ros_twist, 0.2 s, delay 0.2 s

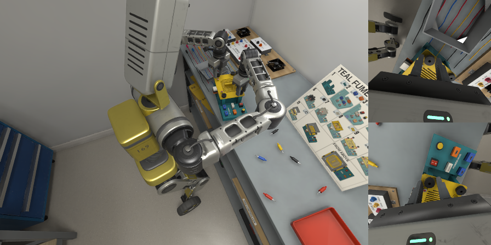R 486 18 955, 0 0 -100, -99 -12 0, 34. L 468 194 955, 0 0 -100, 99 12 0, 30. Base. Camera -21 -414 1640, 20 52 -83, 86 -49 -10

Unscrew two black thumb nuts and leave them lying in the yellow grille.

right_twist: {linear: {x: -0.003, y: 0.004, z: -0.002}, angular: {x: 0.00, y: 0.01, z: -2.10}}
right_gripper: {position: 0.039}
left_twist: {linear: {x: -0.001, y: 0.001, z: 0.000}, angular: {x: 0.00, y: 0.00, z: -2.08}}
left_gripper: {position: 0.040}
cmd_vel: {linear: {x: 0.000, y: 0.000}, angular: {z: 0.00}}
